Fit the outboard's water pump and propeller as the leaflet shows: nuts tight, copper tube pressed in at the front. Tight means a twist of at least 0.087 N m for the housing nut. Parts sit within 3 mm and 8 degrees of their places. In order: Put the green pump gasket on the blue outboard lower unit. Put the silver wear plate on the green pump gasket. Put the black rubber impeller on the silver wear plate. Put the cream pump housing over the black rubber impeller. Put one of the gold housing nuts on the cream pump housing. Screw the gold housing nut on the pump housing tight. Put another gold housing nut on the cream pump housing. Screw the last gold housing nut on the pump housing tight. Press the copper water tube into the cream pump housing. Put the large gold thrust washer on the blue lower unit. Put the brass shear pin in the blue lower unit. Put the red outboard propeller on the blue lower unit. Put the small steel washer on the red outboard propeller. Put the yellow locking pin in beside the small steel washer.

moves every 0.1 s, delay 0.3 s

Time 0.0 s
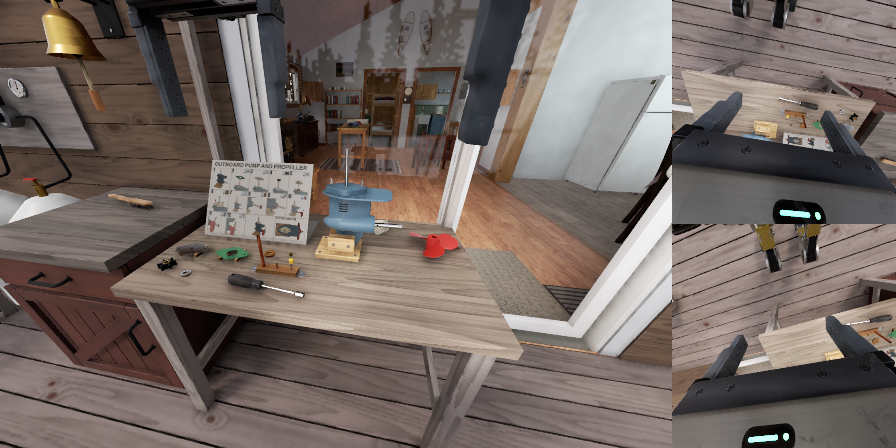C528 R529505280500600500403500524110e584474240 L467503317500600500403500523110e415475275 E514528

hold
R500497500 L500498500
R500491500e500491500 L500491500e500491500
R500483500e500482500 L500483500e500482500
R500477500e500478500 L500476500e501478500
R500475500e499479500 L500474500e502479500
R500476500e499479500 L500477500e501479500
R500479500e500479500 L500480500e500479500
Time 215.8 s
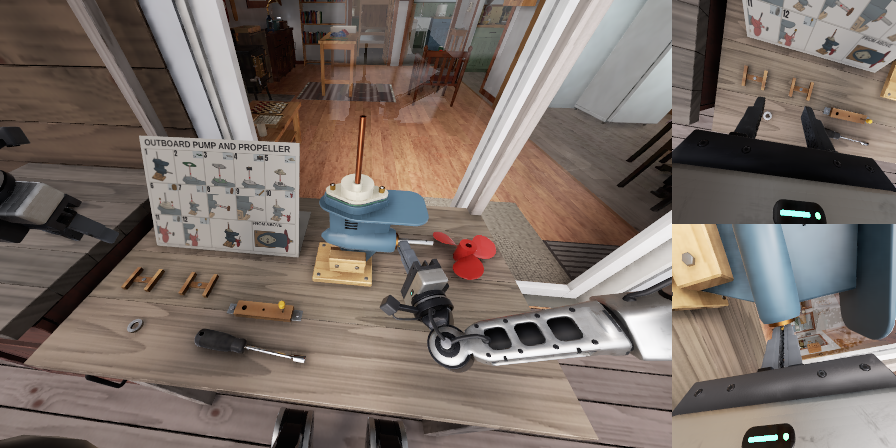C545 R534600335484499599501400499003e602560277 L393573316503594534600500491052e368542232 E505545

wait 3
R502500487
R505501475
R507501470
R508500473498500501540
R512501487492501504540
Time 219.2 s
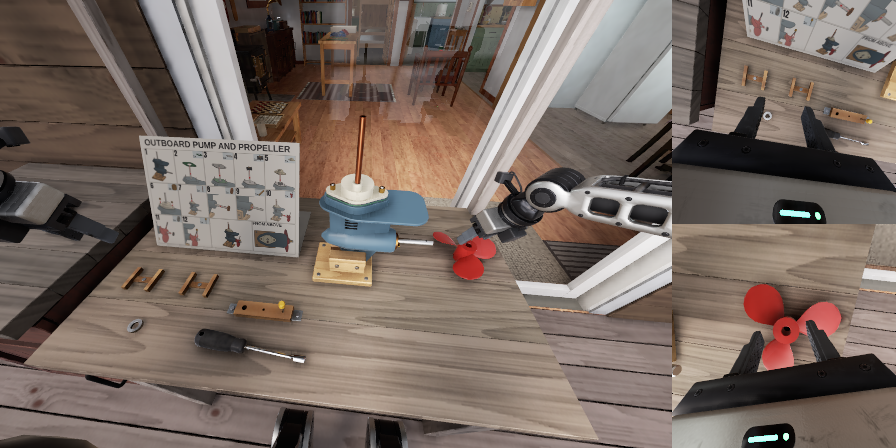C545 R583609348491594533597500525060e616532268 L393573316503594534600500491052e368542232 E505545

R500521501
R500516501e497503504
R501509500e498500503
R500503500
hold
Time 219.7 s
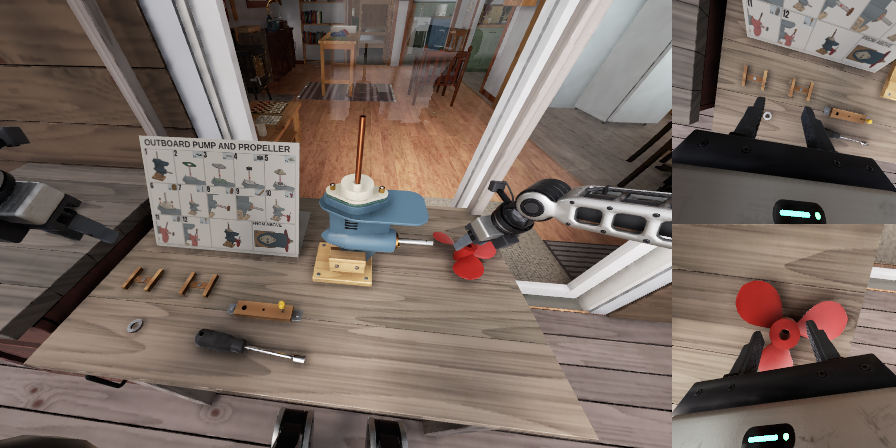C545 R583616348492594532597500525060e615535270 L393573316503594534600500491052e368542232 E505545

hold
R500500500500500500460
R500500500500500500460
R500500500500500500460
R500500500500500500490
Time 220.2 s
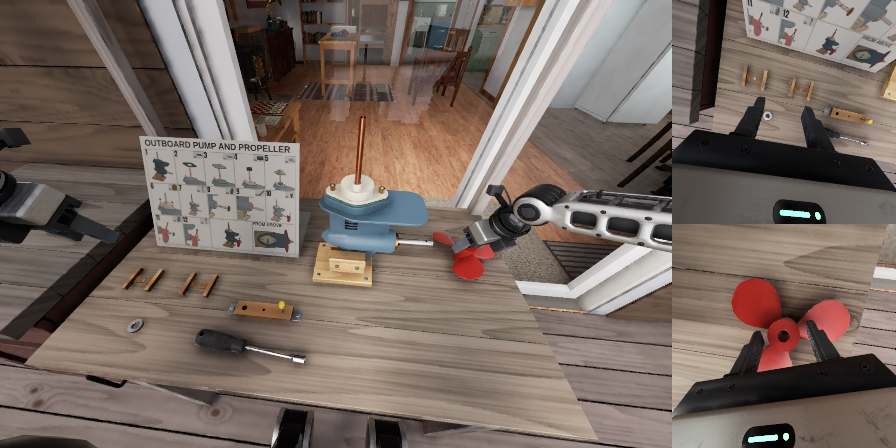C545 R583618348492594533597500525057e614535270 L393574316503594534600500491052e368542232 E505545

R500500500500500500490
R500500500500500500490
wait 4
R500489500
R500478501501501501500
R499472507506504503500
R498474512510507505500
R496476519516511510500
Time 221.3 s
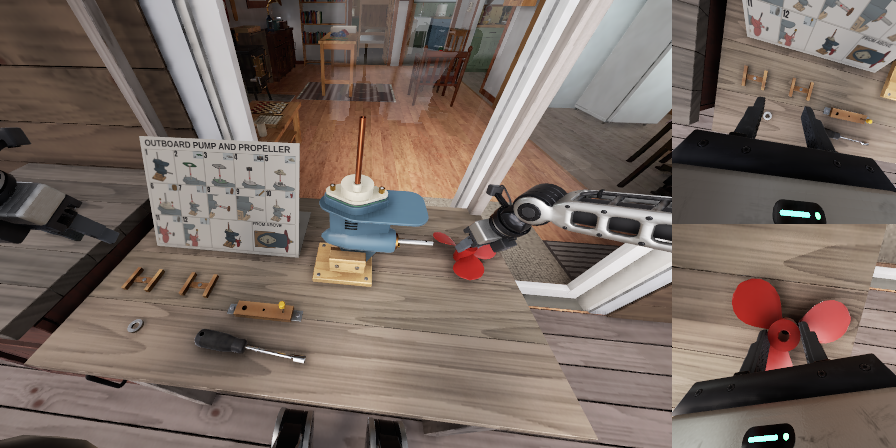C545 R583617348492594532597500525042e614534270 L393574316503594534600500491052e368542232 E505545

R495478523521513515500
R494478522522513520500
R493477518522512523500
R491476513521509525500
R491477508519506528500
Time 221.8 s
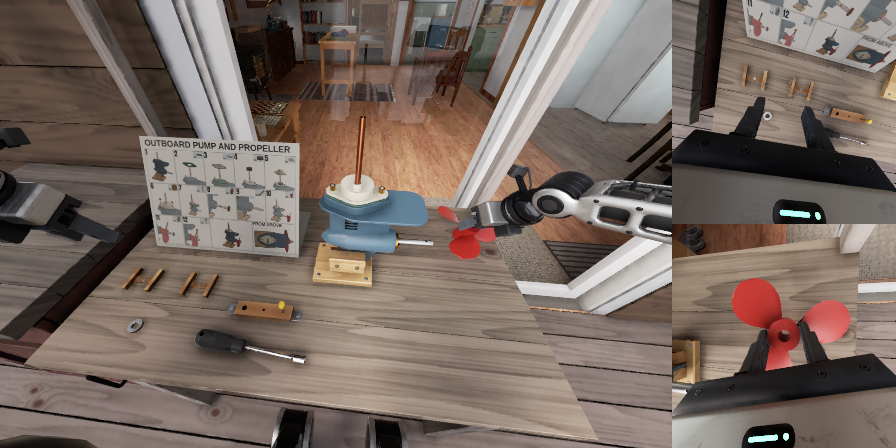C545 R582603355486582555599510510042e618533264 L393574316503594534600500491052e368542232 E505545

R490478501516503530500
R490480495513500530500
R489485490510496531500e502495496
R490489486507492531500e500496502
R489497479502487530500
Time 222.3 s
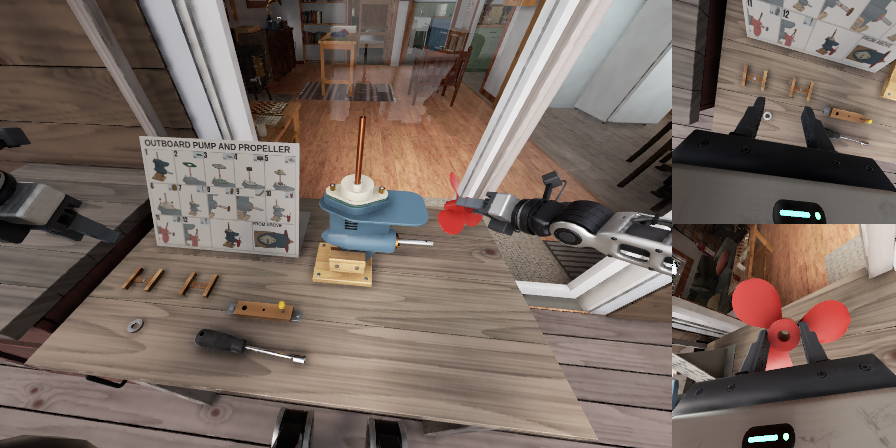C545 R577592361464545582584554507042e622540254 L393574316503594534600500491052e368542232 E505545

R488503473498484529500
R489510470493481527500
R490516468488480524500
R492520469486480519500
R493522472485482515500
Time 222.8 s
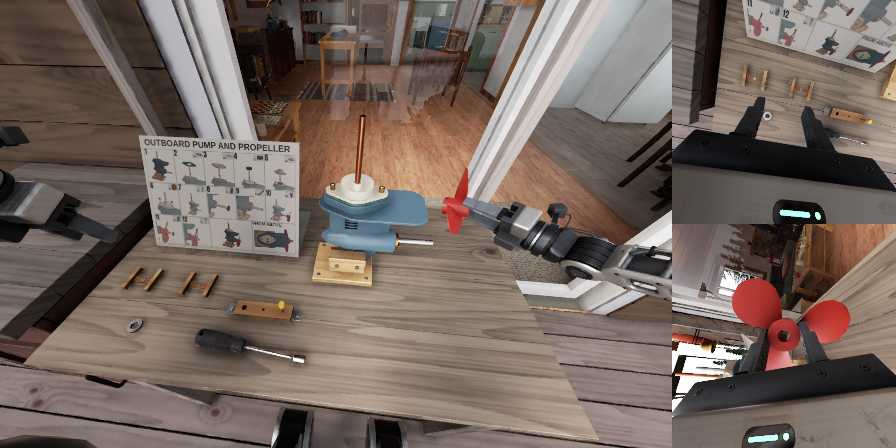C545 R571588352435510575539589522042e622539254 L393573316503594534600500491052e368542232 E505545

R492518479487486510500
R491513486490490506500
R493507493494495503500
R497502498498498501500
hold
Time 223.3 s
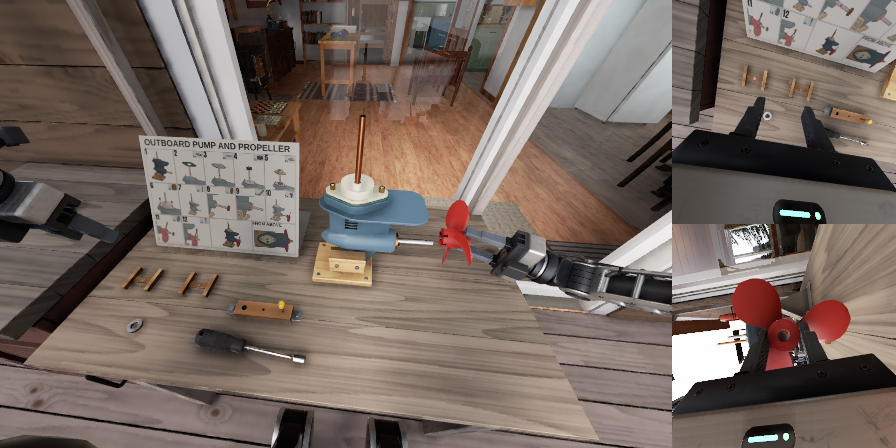C545 R567598336412500548503600505042e618544262 L393573316503594534600500491052e368542232 E505545

hold
hold
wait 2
R495498501501500501500
R490497502
R487498502
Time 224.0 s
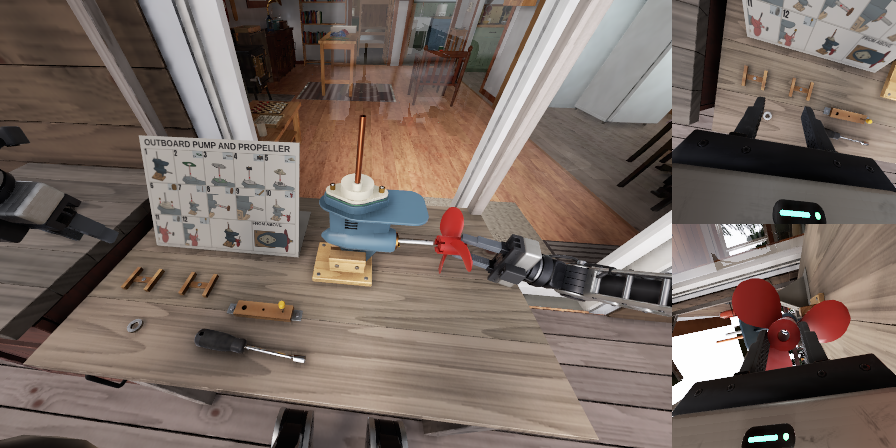C545 R565600335410501543501600499042e617545263 L393573316503594534600500491052e368542232 E505545

R487499501
R486499501
R484499502
R477499502
R472499503
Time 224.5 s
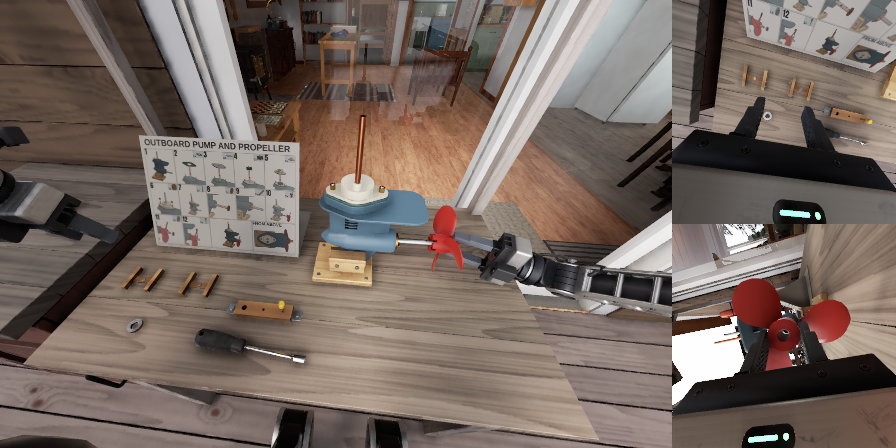C545 R561600336410500543500600500042e617546264 L393573316503594534600500491052e368542232 E505545

R473499503
R479499502
R486499501
R489499501
R491499501
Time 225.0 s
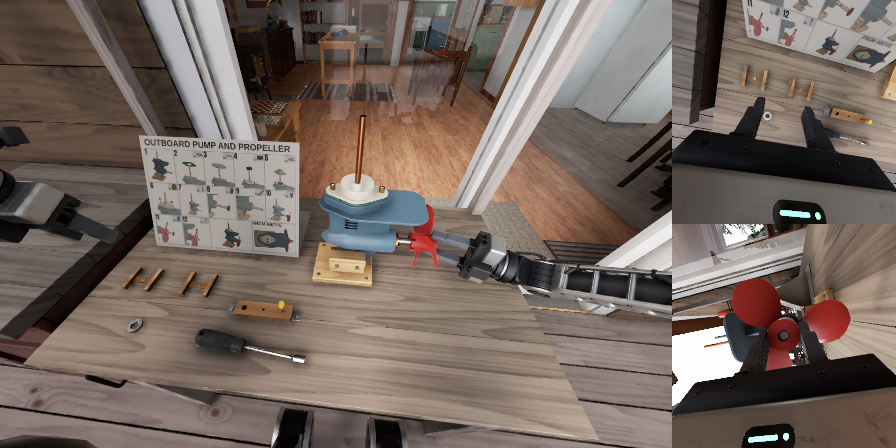C545 R548600337410500543500600500042e615547266 L393573316503594534600500491052e368542232 E505545

R492499501
R495499500
hold
hold
R500499500
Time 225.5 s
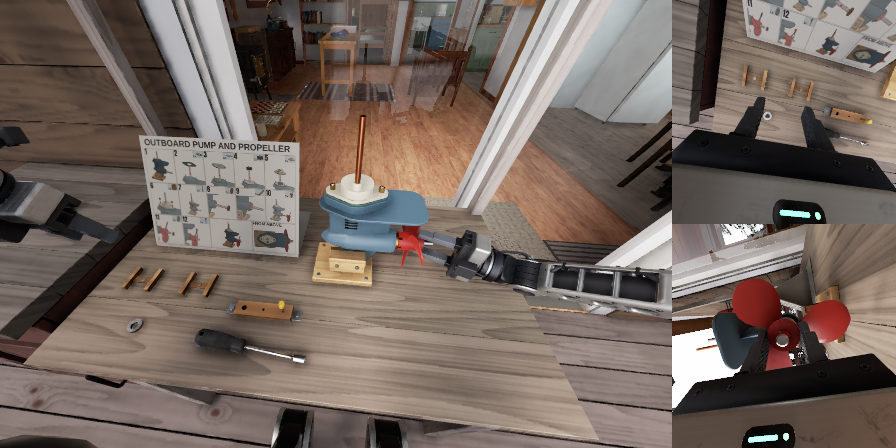C545 R542600337410500543500600500042e614548268 L393573316503594534600500491052e368542232 E505545

hold
hold
hold
R499500500500500500510
hold
hold
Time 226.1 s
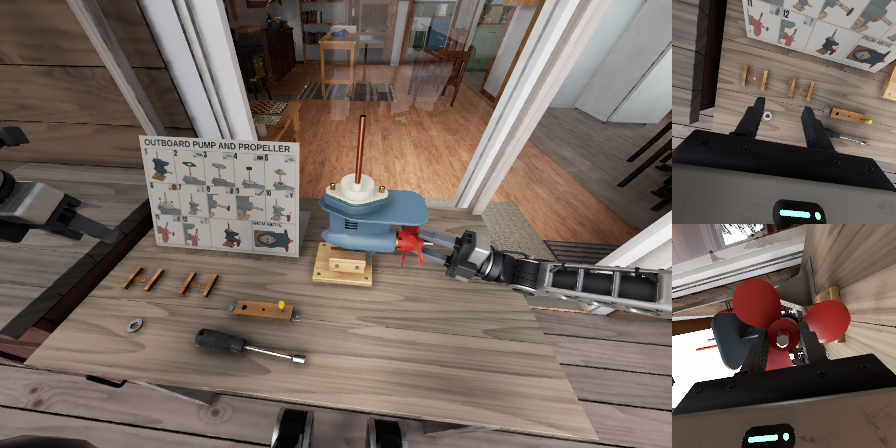C545 R542600337410500543500600500042e614548268 L393573316503594534600500491052e368542232 E505545

hold
hold
hold
R501501499
hold
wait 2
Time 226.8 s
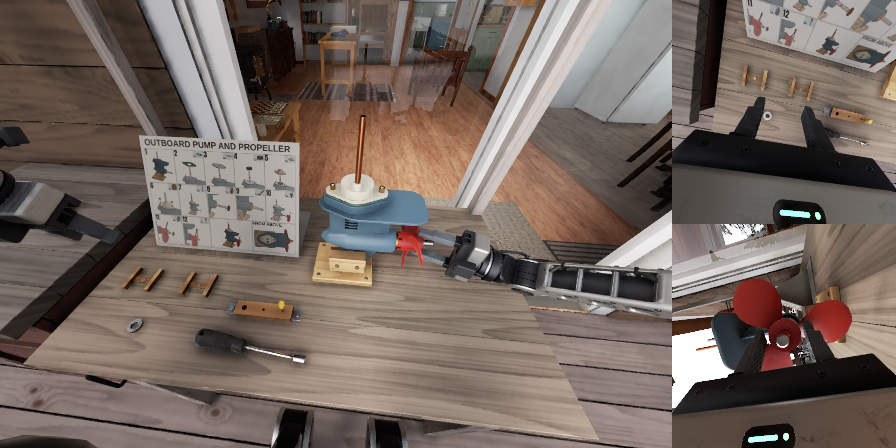C545 R542600337410500543500600500052e614548268 L393573316503594534600500491052e368542232 E505545

R511500495 L498515500
R523499489 L496531500499501501500
R532497484 L493545497
R536494480 L491552494500502502500e503506485
R539487477 L489555488501503502500e505510481
R540478474 L489554484502505501500e506509477
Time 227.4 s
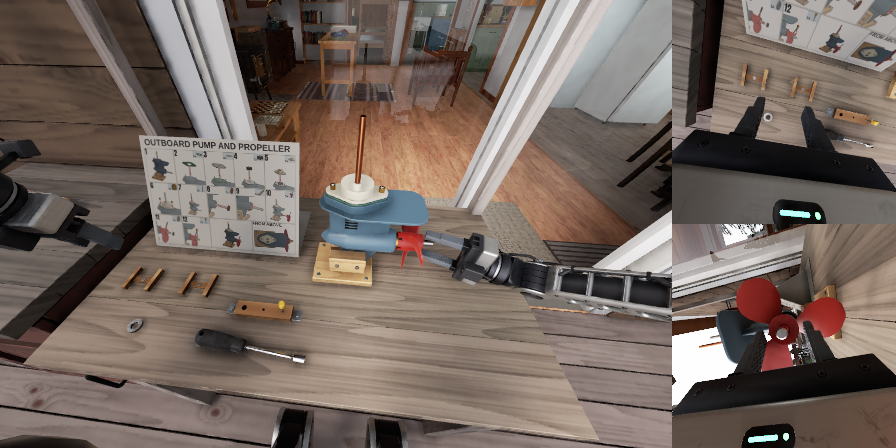C545 R547600335410500543500600500052e616547265 L392580316503594533600500491052e368542231 E505545

R541474472 L491551478503507500500e508509473
R542472472 L493546474504509499500e510508469
R542472473 L495536475505509497500e511507471
R541472473 L498524480504507497500e509504477
R541473473 L500512488502504498500e506503487
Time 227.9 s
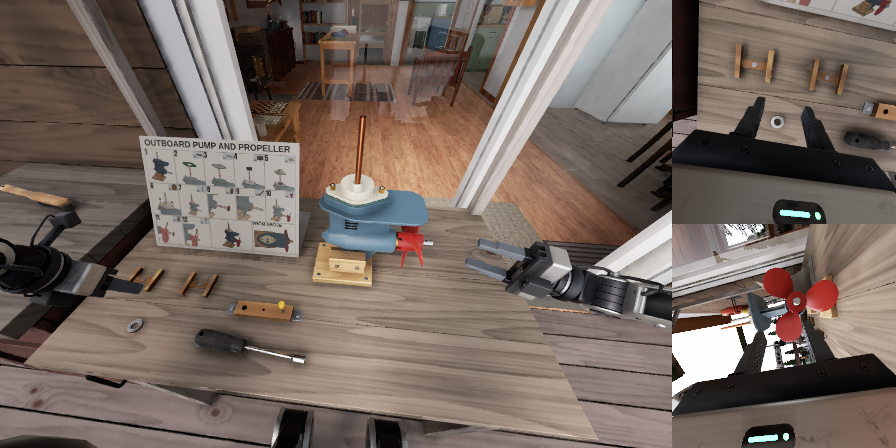C545 R568591322410500544501600500052e624539248 L387609309504594535599503483052e371546220 E505545

R541472473
R539473473
R537475475
R531479479 L500500500
R523484485
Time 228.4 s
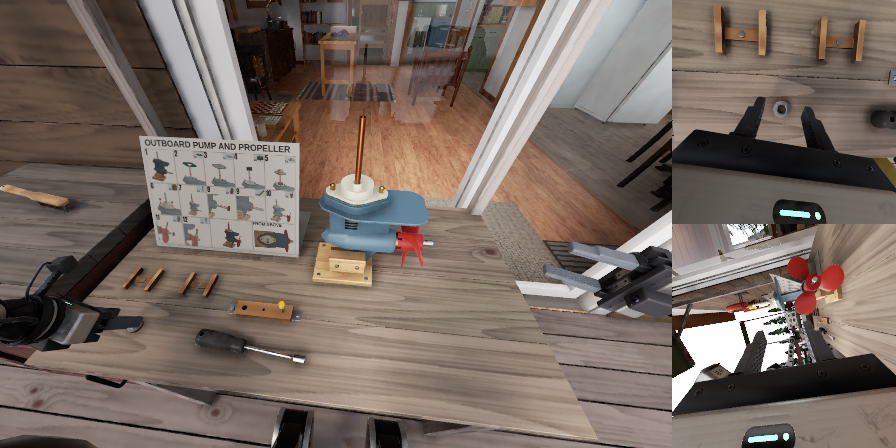C545 R591576307410501543501600500052e626534226 L386620301511591539596500473052e374548210 E505545

R512492492
hold
hold
hold
hold
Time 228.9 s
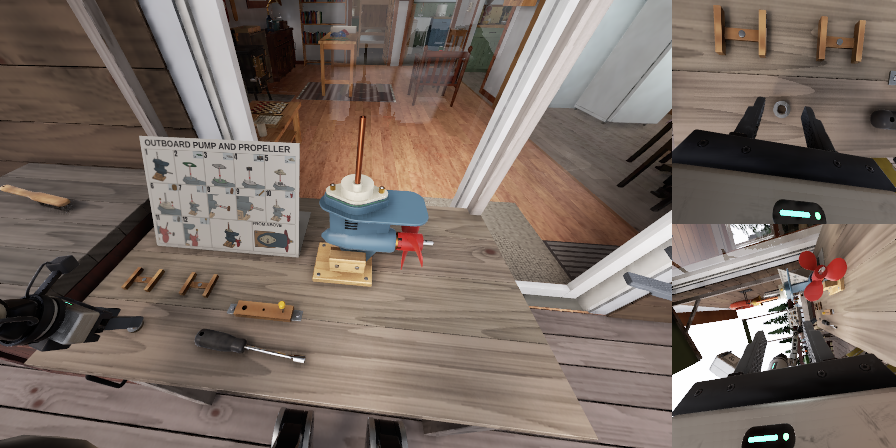C545 R606567297410501543501600500052e625534216 L386620301511591539596500473052e374548210 E505545

hold
R500499501
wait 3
L500509500
L500517500500500499500
L500518501
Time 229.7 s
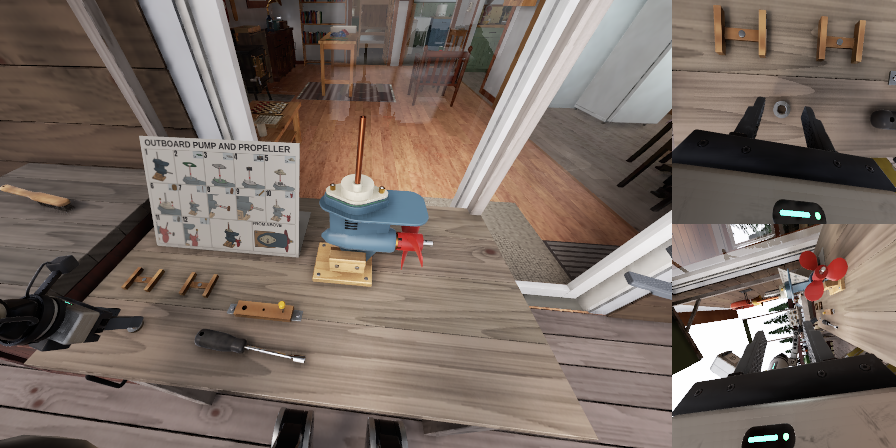C545 R605566298410500543500600500052e625534217 L386620300511591539596500473052e374548210 E505545

L500514500
L500508499
hold
hold
L500500500500500500460
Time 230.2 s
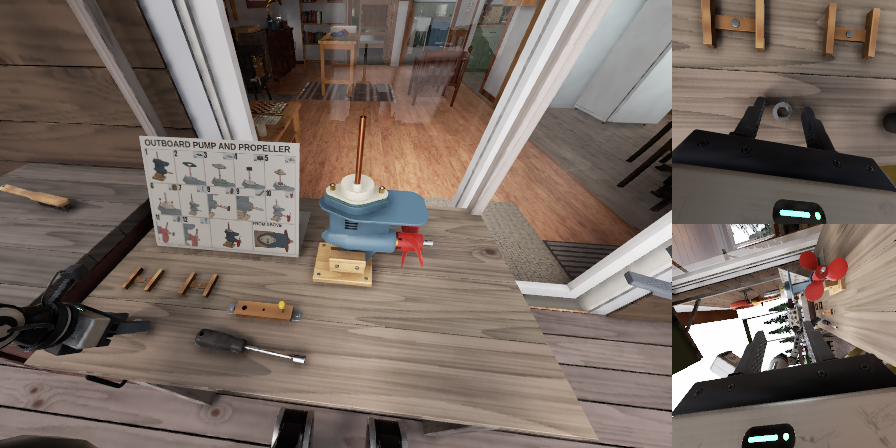C545 R605566298410500543500600500052e626534217 L386627301512591539596499473052e373549213 E505545

L500500500500500500460
L500500500500500500460
L500500500500500500473
hold
hold
L500488500e502501495
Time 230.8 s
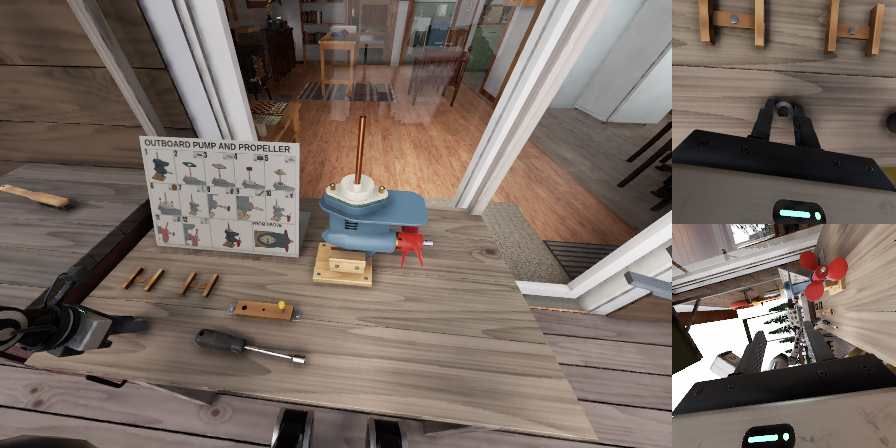C545 R605566298410500543500600500052e625534217 L386628300512591539596499473027e373549213 E505545

L502476500500501500500e503499491
L509470499498504500500e500493495
L520470498495509500500e496490504
L535478496491517500500e492492516
L548486494490523500500e487483529
L557493493490527499500e484474543
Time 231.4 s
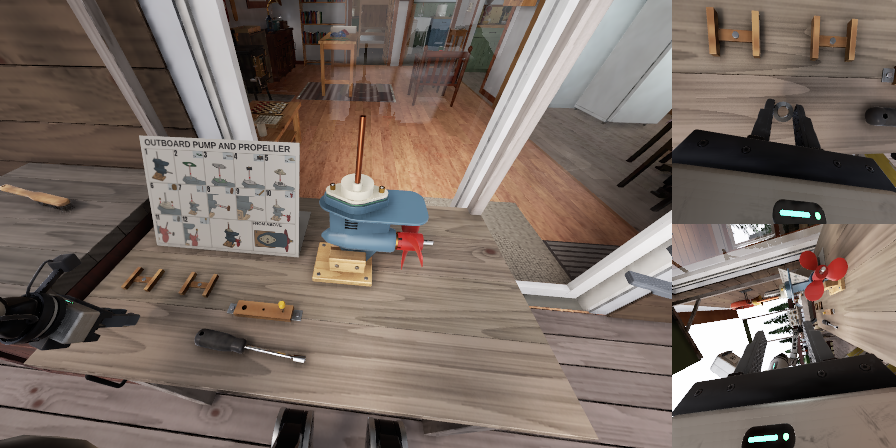C545 R605566298410500543500600500052e625534217 L389617300513592537595499469027e374547211 E505545

L563497491490529497500e487476555
L565500492491529496500e491482561
L565502492494529495500
L564503492496528494500
L564503492497527494500
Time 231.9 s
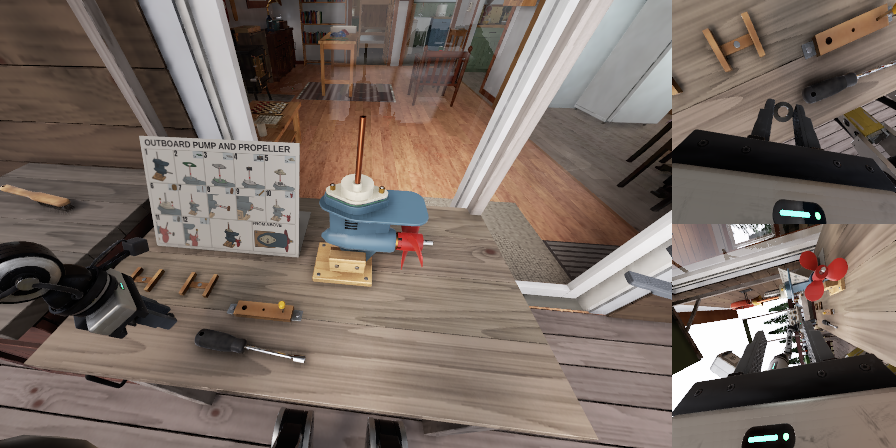C545 R605566298410500543500600500052e625534217 L418612297526596511571488430027e368538229 E505545

L563504493499526494500
L563505493501525493500
L562505494503524493500
L562505495505524494500
L562506494506523494500
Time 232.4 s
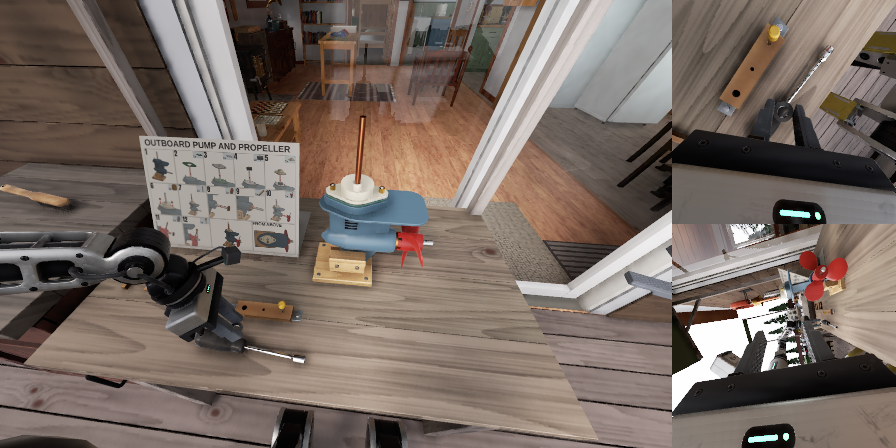C545 R605566298410500543500600500052e625534217 L452614292535593488526479406027e372533266 E505545

L562507495507522494500e553511548
L561507496508521494500e557511541
L558507496509520495500e558511533
L549506497509517497500e552509524
L538506498507513498500e541508515
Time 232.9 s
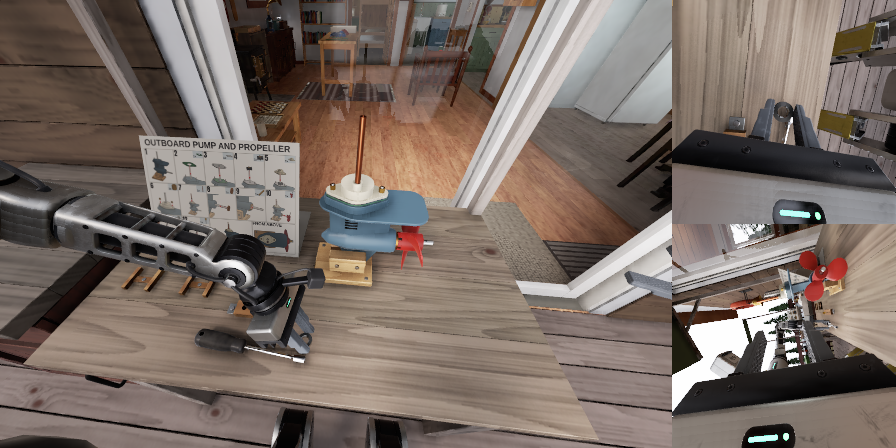C545 R605566298410500543500600500052e626534217 L486617288537591480481487403027e396538298 E505545

L523511500505507498500e526509507
L511516501503503499500
L503513502
hold
hold
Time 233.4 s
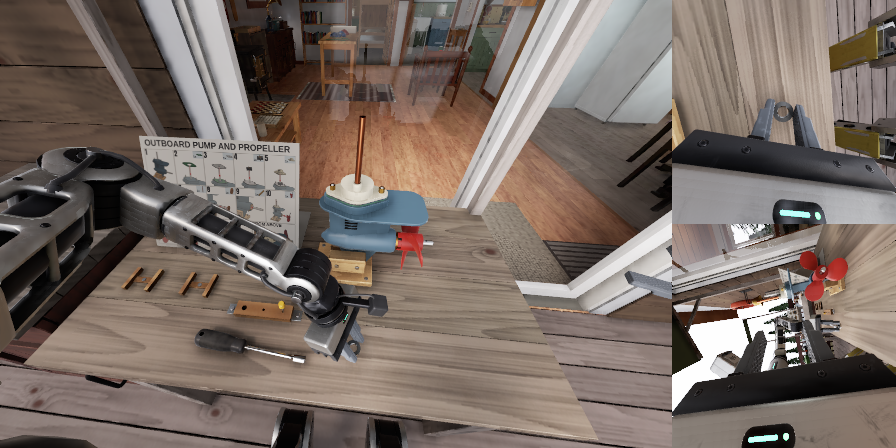C545 R605566298410500543500600500052e625534217 L506622286537591482457499410027e421543310 E505545

hold
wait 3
L500503500
L501506500500500499500
L501507500
L500506501
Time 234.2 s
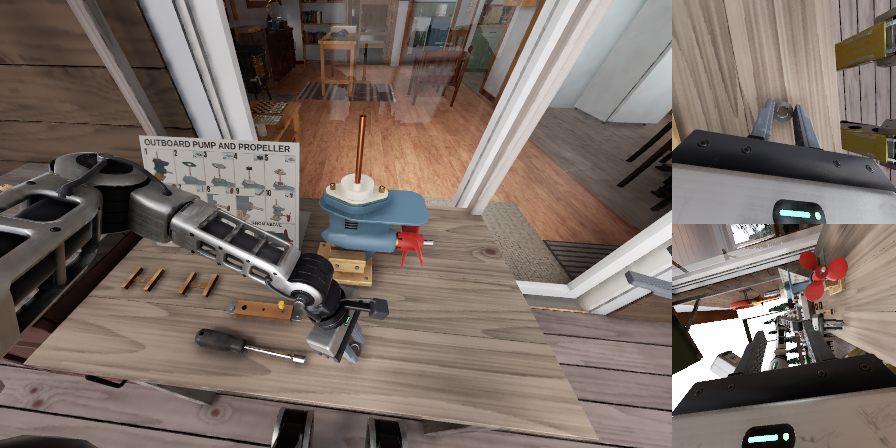C545 R605566298410500543500600500052e625534217 L507625287537591483457500410027e422545310 E505545

L500504500
hold
hold
L500501500499501500515
hold
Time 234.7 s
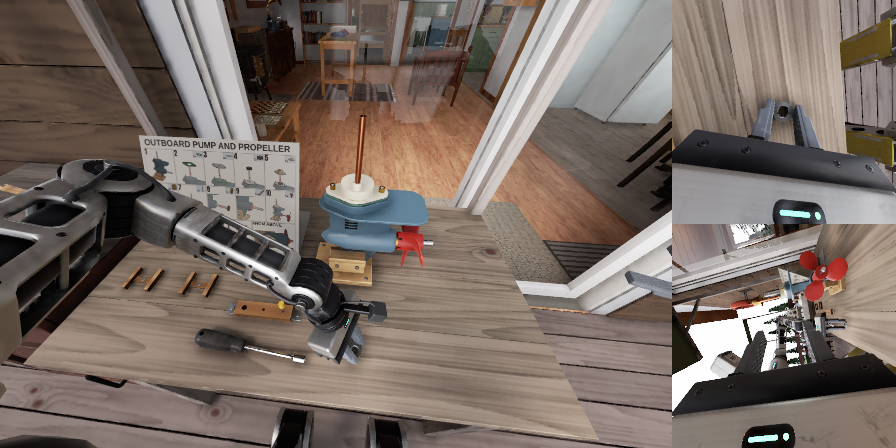C545 R605566298410500543500600500052e625534217 L507627287537591483457500410027e422547309 E505545

L500500500500500500500
hold
hold
hold
R489506505501498496500 L495487502
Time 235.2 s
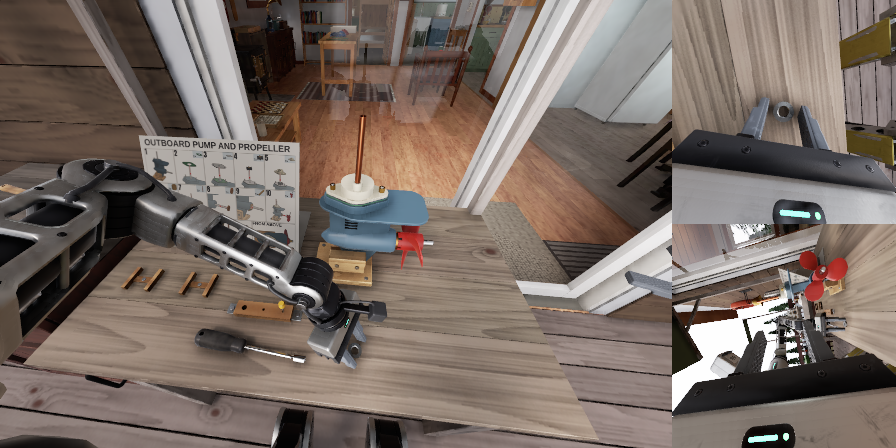C545 R605566298410500543500600500052e625534217 L507627287537591482456500410042e422547309 E505545

R476514509502496492500 L488473505
R464522512503494489500 L482468508500498500500
R457528512504493487500 L476469508499496501500
R453532510505492486500 L465472510498493502500e461476485
R451533506507491485500 L454475511497490502500e452476476
R450534502508491485500 L447477512497487503500
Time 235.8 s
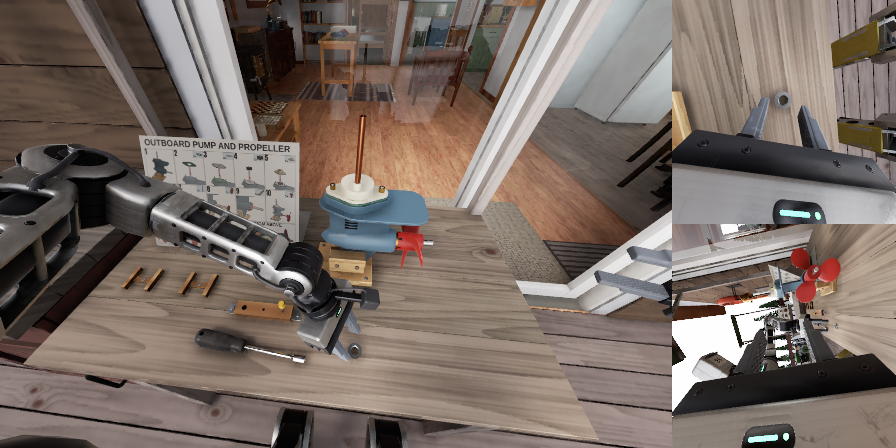C545 R596572301408508538510599503052e626534220 L502618289538591482457500410042e416540308 E505545

R451534498509491486500 L444478512498486503500
R451534495511490486500 L444478512498487503500
R451533493512490486500 L443478513498487503500
R451531490513490487500 L443479514498486503500
R451529488515489488500 L443479513499486503500
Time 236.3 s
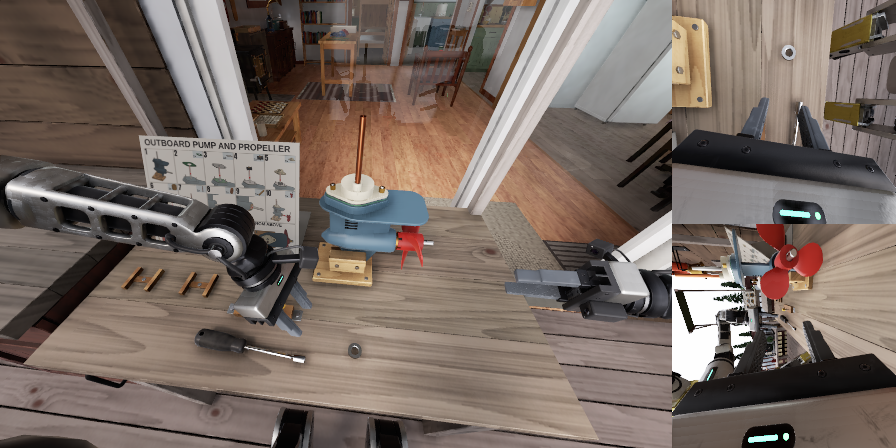C545 R570590304408528525534592520052e627535229 L478604295537592486476495403042e390529293 E505545

R450528486517489488500 L443479514500486503500
R449525485519489488500 L443479514500486503500
R448521484522489489500e492512530 L442479515500487503500
R448518484525489489500 L442479515501487502500
R449514486527490489500 L442479515502487502500
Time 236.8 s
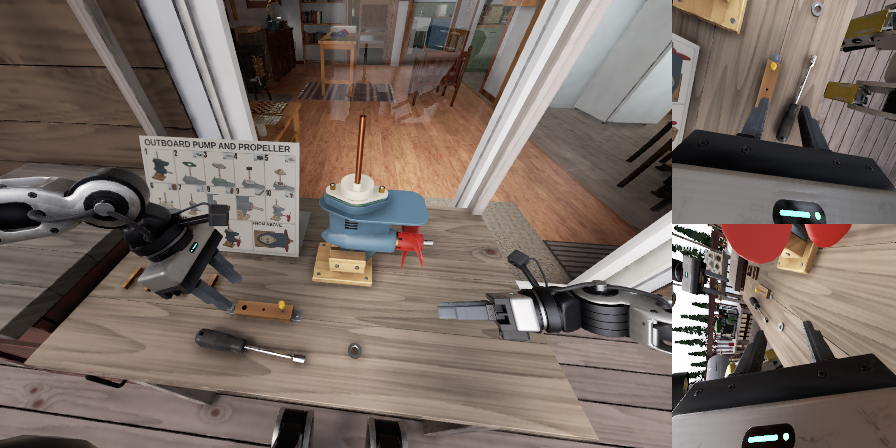C545 R542607298412544517546572551052e625539242 L447592301536593494502493400042e370530262 E505545

R451508488528492490500 L442479515502487502500
R458503491527495491500 L443479516502487502500e500510481
R468501495525498493500 L445481515503487501500
R480506499518500495500 L454484512503490501500
R489512500511501497500 L465489509502492501500
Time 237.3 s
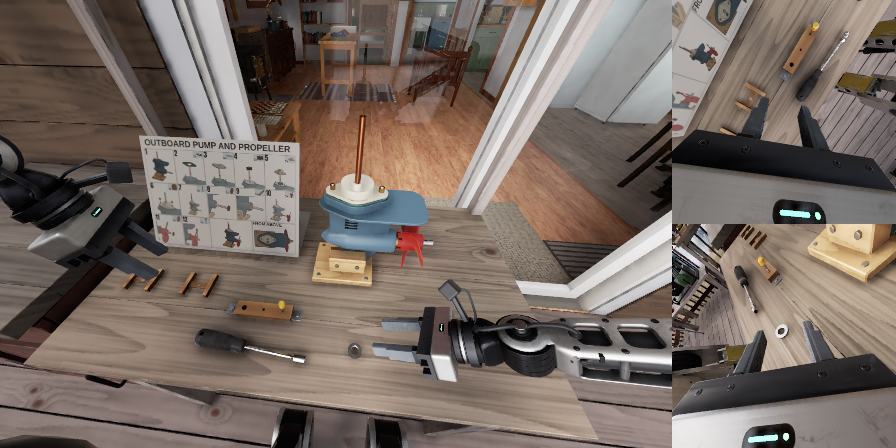C545 R514615290418552524544530585052e618547262 L417581309534594505527496404042e367534241 E505545

R496510501 L481494506
L493498503
R500500500500500500500
R500500500
hold
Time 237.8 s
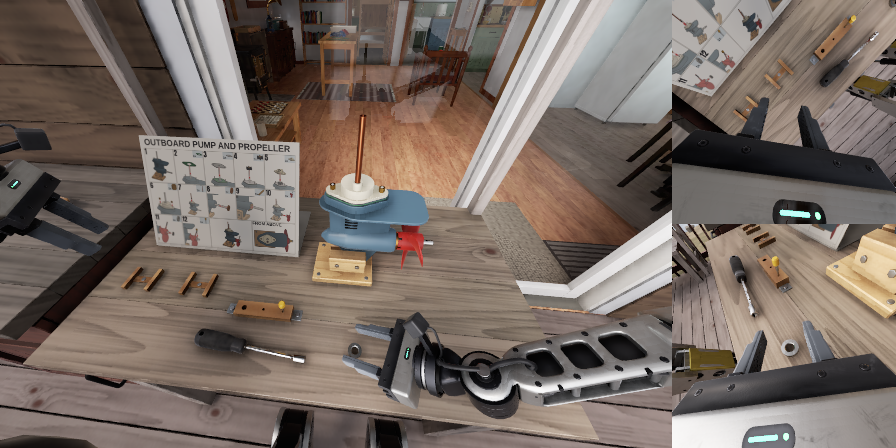C545 R504618288422550538543500590052e609555272 L396573314532594514542500409042e367537237 E505545

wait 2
R501509500
R501516500500500499500
R501517500
R500514500
R500509499
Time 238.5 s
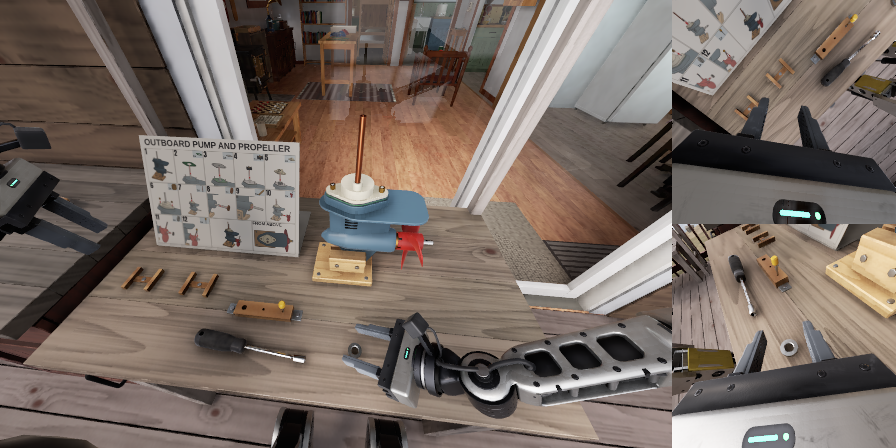C545 R504620288422550538543500590052e609556272 L395573314531594514542500409042e367537237 E505545

hold
R500500500
R500500500500500500460
R500500500500500500460
R500500500500500500463
